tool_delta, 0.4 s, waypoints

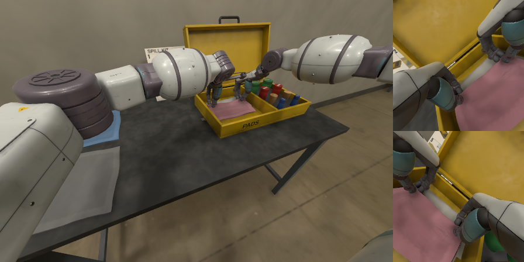R 257 380 711, 0 100 -1, -56 1 83, 3, tips 23 47 151, 30 72 153, 6 68 153. L 89 379 643, 0 100 0, 18 0 -98, 3, tips 22 -50 151, 30 -73 154, 6 -72 153. Base. Head -22 42. Camera 433, 0 67 74, 100 0 0

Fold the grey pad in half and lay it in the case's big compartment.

R499501498500500500523t499488502i500509502m500513502 L500500498500500500523t499515502i500493500m500492501 B500500500 E500500
